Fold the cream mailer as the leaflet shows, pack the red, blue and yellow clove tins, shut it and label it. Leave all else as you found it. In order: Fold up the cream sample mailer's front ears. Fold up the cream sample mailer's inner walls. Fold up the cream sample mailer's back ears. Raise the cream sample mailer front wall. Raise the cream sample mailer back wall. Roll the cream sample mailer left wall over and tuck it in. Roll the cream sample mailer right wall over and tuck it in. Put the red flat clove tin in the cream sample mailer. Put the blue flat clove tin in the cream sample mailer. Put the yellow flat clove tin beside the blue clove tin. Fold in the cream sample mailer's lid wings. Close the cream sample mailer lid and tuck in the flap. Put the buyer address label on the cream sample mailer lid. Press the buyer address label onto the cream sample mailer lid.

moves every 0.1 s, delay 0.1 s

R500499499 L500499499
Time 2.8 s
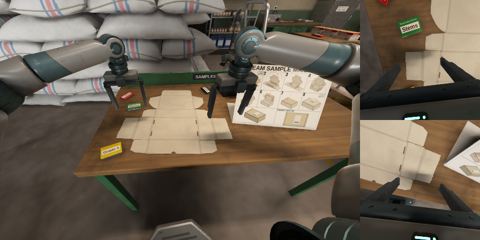C543 R547589351500600500599500515128e625535322 L438597378500600500599500515128e381540314 E491543

R500497499 L499497499
R500493499e499495501 L500493499e502496501
R499487499e498489501 L500487499e501489502
R499480499e498481502 L500480499e501481501
R499473499e498475502 L500473498e501475501
R500467499e498471501 L499467498e502471501
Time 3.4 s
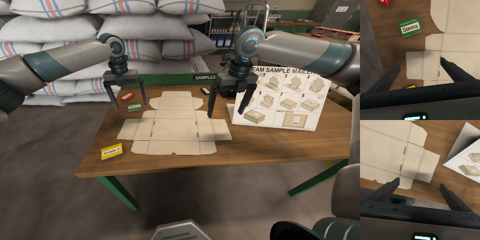C543 R547589351500600500599500515128e625535322 L438597378500600500599500515128e382540314 E491543

R500466499e498471501 L499466499e502472501
R500468499e498472501 L499468499e502472501
R499470498e498473502 L500470499e502474502
R499471499e498472502 L500471499e502473502
R499468498e498471502 L500469499e502471502
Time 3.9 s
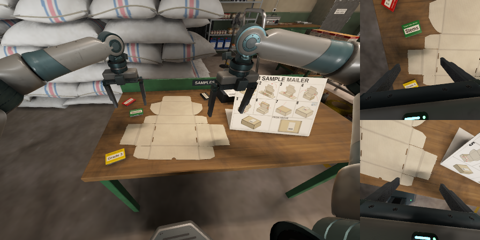C543 R547587351500600500599500515128e625534322 L438595378500600500599500515128e382539314 E491543

R500468499e499470501 L500468499e502470501
R500470498e499471501 L500470499e502472501
R500471499e499472501 L500470499e502473501
R499471499e498473502 L500471499e502474501
R499472499e498474502 L499472499e502474501
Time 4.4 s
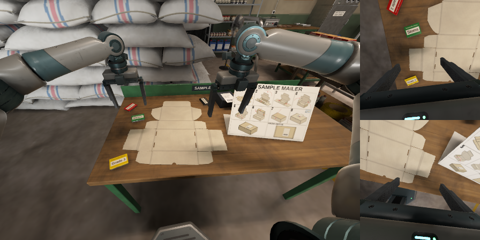C543 R547587351500600500599500515128e625533322 L438595378500600500599500515128e382538314 E491543

R499472499e498475502 L499473498e501475501
R500473498e499475502 L499474498e501475501
R500471498e499473502 L500472498e502473501
R500470499e499471501 L500470499e502472502
R499469499e498470501 L500469499e502471502
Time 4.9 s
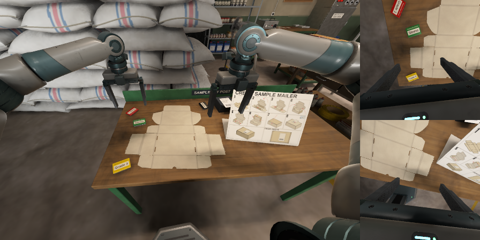C543 R547588351500600500599500515128e625533322 L438596377500600500599500515128e382538314 E491543

R499472499e498472502 L499471499e502473502
R499477499e499475502 L499477499e501476501
R499484499e499483502 L499484499e501483501
R500491499
hold
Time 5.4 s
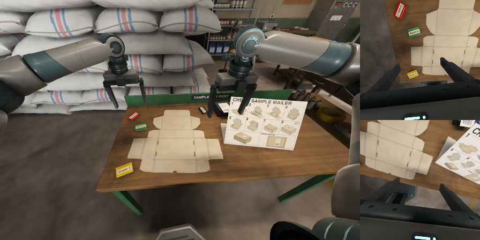C543 R547589351500600500599500515128e625535322 L438597378500600500599500515128e382540314 E491543

hold
hold
hold
L500498498 E503502
E517511
E534521
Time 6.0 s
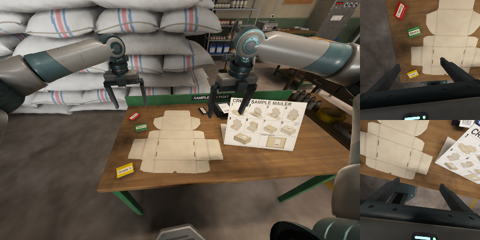C544 R548589351500600500599500514128e626535321 L439597378500600500599500514128e382540315 E491543

E540525
E531519
hold
hold
hold
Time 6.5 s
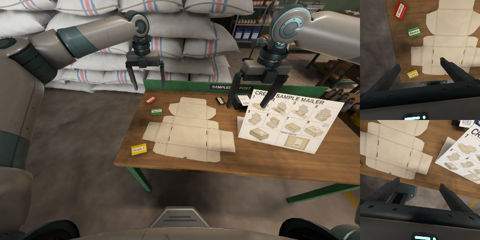C549 R565587343500600500600500500128e638533302 L461595386500600500600500500128e396538332 E500549

hold
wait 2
B502500499
B509503492
R499499499 B521506480
B533509468
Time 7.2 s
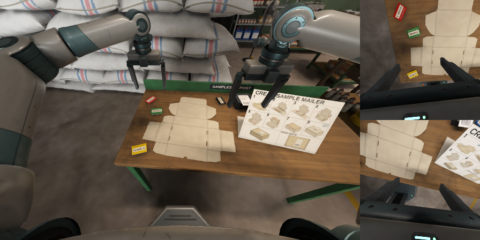C549 R565587344500600500600500499128e638533303 L462595387500600500600500499128e396538332 E500549

B541510462
B544511460
B541511462
B533509468
B521506479
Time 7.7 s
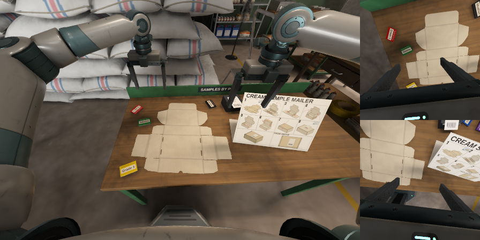C549 R565587342500600499600500499128e639532300 L462596386500600499600500499128e397537331 E500549

hold
hold
hold
hold
hold
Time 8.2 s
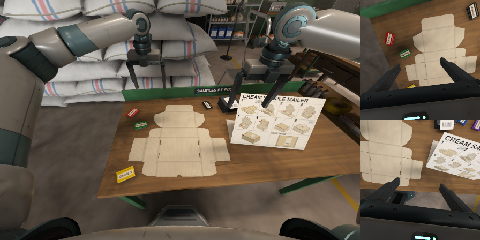C549 R565587343500600500600500499128e638533302 L462595386500600500600500499128e396538333 E500549

hold
hold
hold
hold
hold
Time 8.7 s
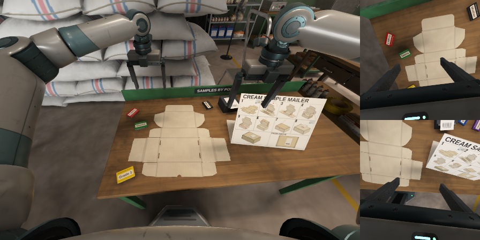C549 R565587343500600500600500499128e638533301 L462595386500600500600500499128e396538332 E500549

hold
hold
R493517492500500500460 L497514480500500499460
R487534484500500501460 L494528461500500499460
R481549476500500502460 L492540445500500498460
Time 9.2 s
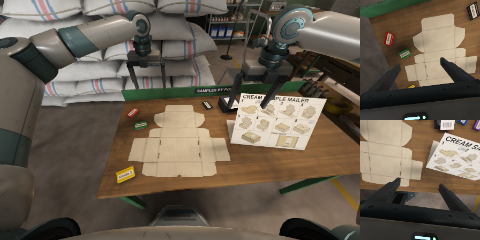C549 R565589342500600500600500499108e638533301 L462597384500600500600500499128e396538332 E500549

R479553474500500502460 L491544439
R478555474500500502467 L491545438499500498500e465525482
R479555474500500502500 L492546438499500498500
R479556474500500502500e495527509 L492546438499500498460
R479555474500500502500 L492546438499500498462
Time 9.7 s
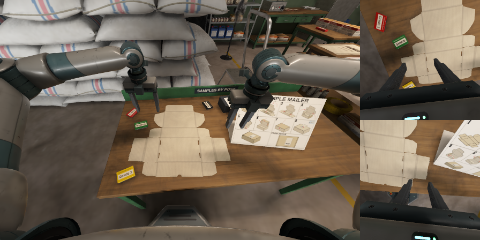C549 R557611333498600500600502499050e638543304 L458615361502600501600498499075e381547326 E500549

R479555474500500502500 L492546437499500498500
R478555474500500502500 L492546437499500498500
R479556475500500502500 L492545438499500498500
R480556475500499502500 L492546438499500498500
R482554475500499502500 L493547439e481531481
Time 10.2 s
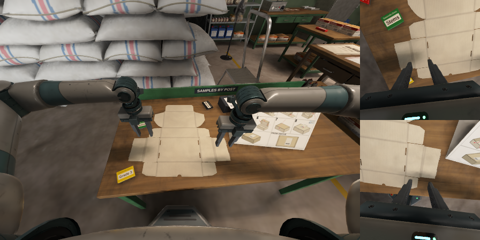C549 R548636323495600500600505499050e634559309 L455635335505600500600495499050e369561317 E500549

R484552475501500502500 L493548442500500498500e485532481
R488549477501500502500 L495547449e490532484
R492546479 L497547458e493534486
R495543481 L500547467e498533490
R497540482 L501546474
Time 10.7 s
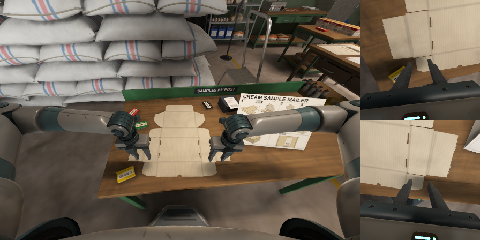C549 R543654315493600500600507499050e631571310 L453653317507600501600493499050e365572311 E500549

R498529487 L501534482
R499516492
hold
hold
hold
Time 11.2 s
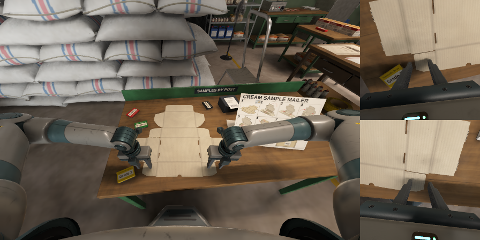C549 R543663311493600500600507499050e630579309 L453663311507600500600493499050e365581309 E500549

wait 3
R501498498 L500498499
hold
hold
R500499499
hold
hold
R498508499e496502503 L501508498
R497516498 L503516498
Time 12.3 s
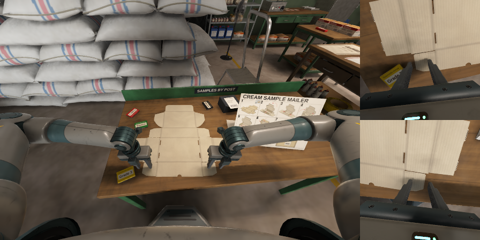C549 R543663311493600500600507499050e630579309 L453663311507600500600493499050e365580309 E500549

R497520498 L503520497
R499517499 L502517498
R500510499 L500510499
hold
R500504499 L500504499
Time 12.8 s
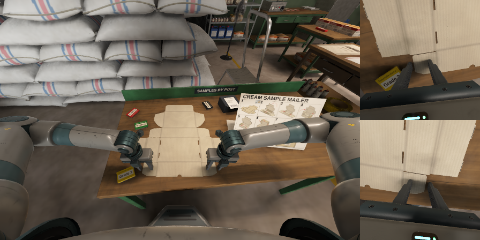C549 R542668311493600500600507499050e629581309 L454668311506600500600494499050e367584309 E500549

hold
hold
R497502499 L503502499
R494500499 L506501499
R492500499 L508500499
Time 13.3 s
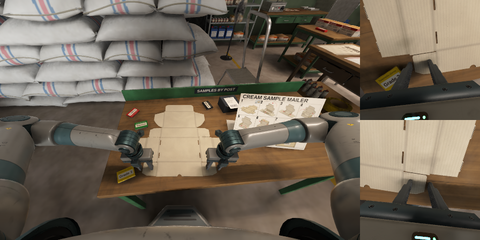C549 R542668311494600500600506499050e628581310 L454668312505600500600495499050e367584310 E500549

R490500499 L510500499
R492500499
R495499499 L505499499500500498500
R497497499 L503497499
R498493499 L502494499
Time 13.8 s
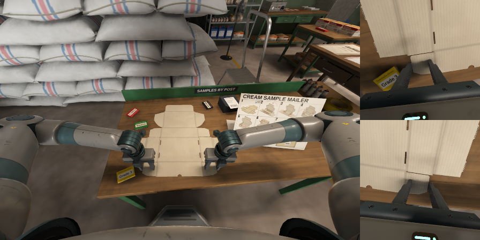C549 R540668311495600500600505499052e626582311 L456668311505600500600495499051e369585311 E500549

R498488499 L502489499
R497484499 L503484499
R495480499 L505480499
R492477499500500502500 L508477499500500498500
R489475499500500504500 L511475499500500496500e499486505
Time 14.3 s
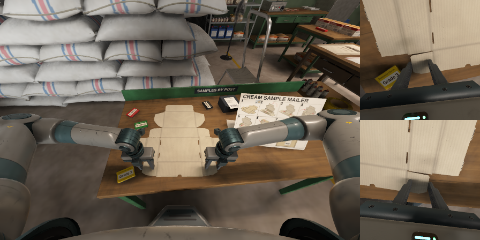C549 R540663311494600500600506499051e627579312 L456664311506600500600494500051e369582311 E500549

R486474499500500506500 L514474499500500494500
R482474499500500508500 L518474499500500492500
R479476499500500509500 L521475499500500490500
R476478499500500510500 L524478500500500490500
R474481499500500510500e500494503 L526481500500500490500
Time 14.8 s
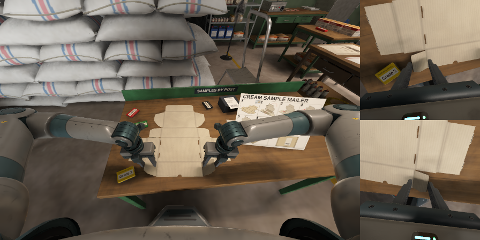C549 R535655311488599500599512499051e627576313 L461655311512599500599488500051e368578313 E500549

R472485499500500510500 L528485500500500490500
R471489499500500510500 L530488500501500490500
R471493499500500510500 L530493499501500489500
R470497499500499510500 L530497499501500490500
R471501499 L529502499
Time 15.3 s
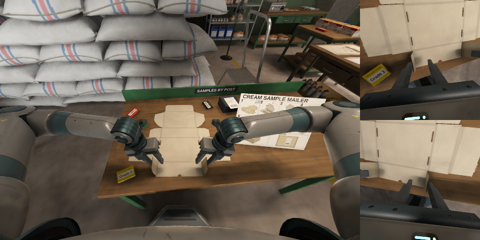C549 R525649311476597500597524499050e625575315 L471649311524597500597476500050e370578315 E500549

R473506499500500505500 L527506499e517511511
R480514500 L520514499500500498500
R488522500500500501500 L512523499
R496532499500500498500 L504532499500500501500
R499534499500500497500 L501534499500500503500
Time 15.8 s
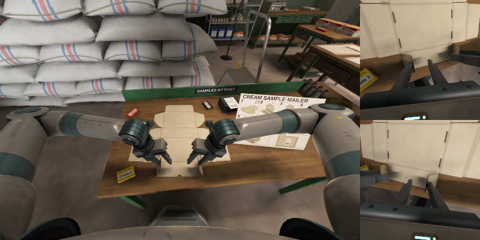C549 R515653311470595500595530499050e619582317 L481653311530595500595470500050e376585317 E500549

R500534498501500496500e489517501 L500534499500500504500
R500532498500500496500 L501532499
R499523499 L501523499500500502500
R500511499 L500512499
R503496499500500499500 L497496499500500502500
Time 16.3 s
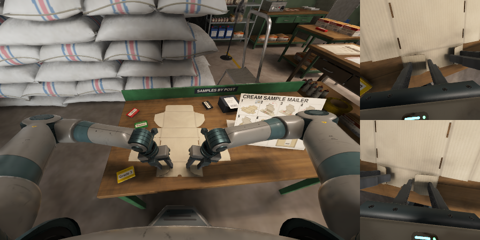C549 R515665311474597500597526499050e616588317 L481665311526596500596474500050e379591316 E500549

R507484499501500498500 L493485499500500503500
R516478499501500494500 L485478499500500506500e499478509
R525477502500500492500 L475476501500500507500
R536481511500500498500 L464481511501500502500
R544487524500500504500 L455486523500500496500
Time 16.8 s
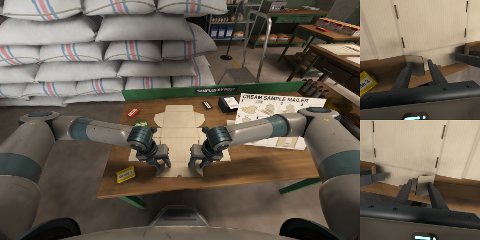C549 R519660311479598500598521500050e617584318 L477660311522598500598478500050e379586318 E500549

R546493539500500505500 L454493539500500496500
R545497549500500500500 L455497549500500500500
R551500548500500495500e522475485 L450500548500500505500
R560503542500500491500 L439503541500500508500
R569505533500500490500 L430505533501500510500
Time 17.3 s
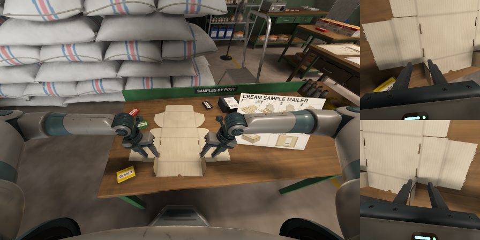C549 R536657325478598500598522500050e632574308 L460657326522598500598478500050e363577308 E500549

R570507527501500490500 L429508527501500511500e478482480
R559517523501500490500 L441517523501500510500e487492487
R544526520501500492500 L456526520500500509500e497501496
R526525514500500494500 L475524514e501506500
hold
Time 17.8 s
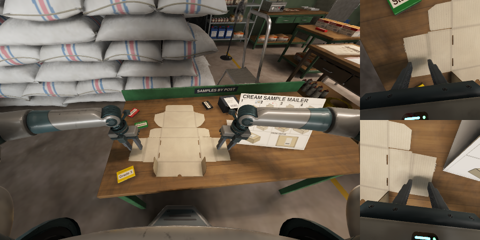C549 R561662337490600500600510500050e640569301 L435662337510600500600490500050e355571301 E500549

L496505502
hold
hold
hold
hold
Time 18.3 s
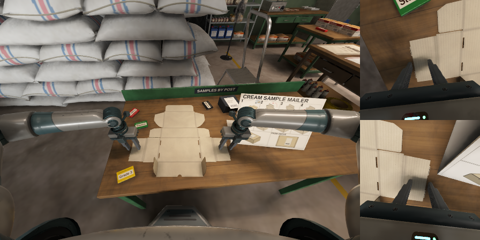C549 R564666338493600500600507500050e640571301 L432666339507600500600493499050e356573301 E500549

R499505500 L501505499
R498509500 L503509498
R497510499 L505510498
R495506499 L506506499
R493502499 L508502500
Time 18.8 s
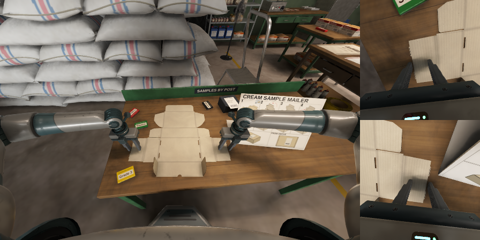C549 R563668339493600500600507500050e639572301 L433668339507600500600493500050e357574302 E500549

R491500499 L509501499
R492500499 L508501499
L507500499
R495497499 L506497499
R495494499 L505494499
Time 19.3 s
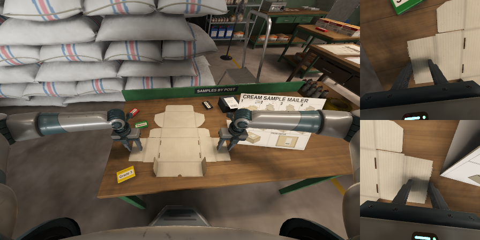C549 R563668339495600500600505499052e638573303 L434668339505600500600495500052e358575303 E500549

R495488499 L506489499
R494483499 L506483499
R492479499 L508479499
R489476499500500503500 L511476499500500497500
R486475499500500505500 L514475499500500495500
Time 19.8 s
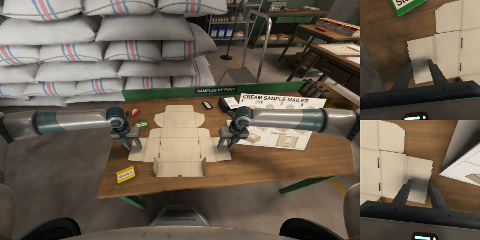C549 R562664339495600500600505500052e638571303 L434665339505600500600495500052e358573303 E500549

R483474499500500507500e504489499 L517474499500500492500
R480475499500500510500e503491498 L520475499500500490500
R477477499500500511500e503492498 L523476499500500489500
R474480499500499511500 L526480499501500489500
R472483499500499511500 L528483499500500489500
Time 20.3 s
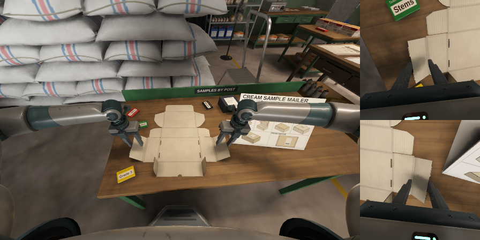C549 R557654339487599500599513499052e639566303 L440654339513599500599487500052e356569303 E500549

R470487499500499511500 L530487499500500489500
R469490499500500511500 L531490499500501489500
R469495499500500511500 L532495499500501489500e503504504
R469499499500500511500 L532499499500500489500
R471503499 L530503499500500492500
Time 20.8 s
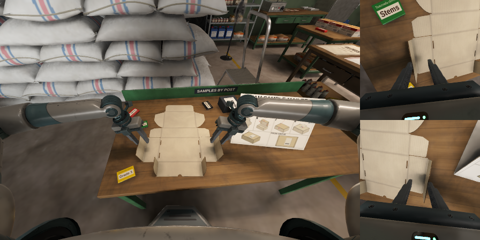C549 R546648339475597500597525499050e638567304 L450648340525597500597475500050e358569305 E500549

R473508499 L527508499
R478516499500500503500 L521516499
R485524499e489514508 L515524499
R493533499500500499500e489516507 L507534499500500501500
R497536499500500497500e489516507 L504536499500500502500
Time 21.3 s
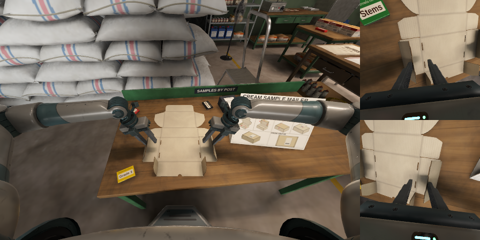C549 R537651339470595500595530499050e634570308 L459651340530595500595470500050e361572308 E500549

R499532498501500496500e488515507 L501532498501500504500
R499529498 L500529498
R500520499500500498500 L500520498
R500511499 L500510499500500501500
R503498499500500498500 L497497499500500502500
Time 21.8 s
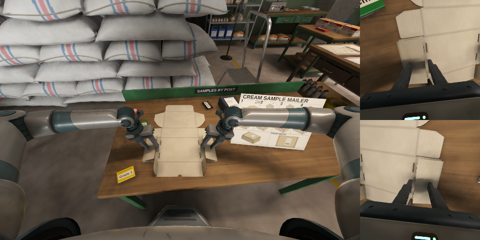C549 R536664339474596500596526500050e630576309 L460664339526596500596474500050e365579309 E500549

R507488499500500497500 L493488499500500503500
R516481499500500494500 L484482499500500506500
R523478499500500492505 L477479500500500508505
R526483499500500493500 L473483500500500507500
R524492500501500495500 L475491499500500505500
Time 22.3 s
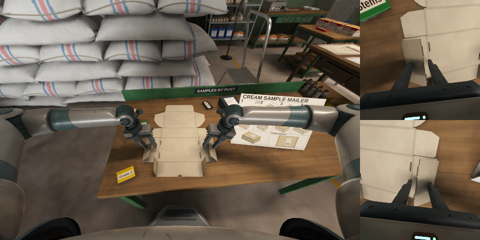C549 R540660338479598500598521499055e631573309 L456660339521598500598479500055e364576309 E500549

R516508500500500496500 L484507499500500504500
R507521499500500496500 L493521499500500504500e506507504
R498528499500500496500 L502528499500500504500
R493526500 L507526500
R490517499e487509510 L511517499
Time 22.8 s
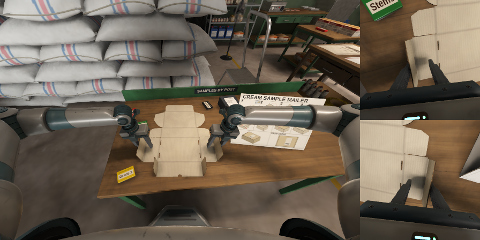C549 R546663339485599500599515499055e632573309 L450663339515599500599485500055e363575309 E500549

R489509498 L512509499
R491503499
hold
hold
hold
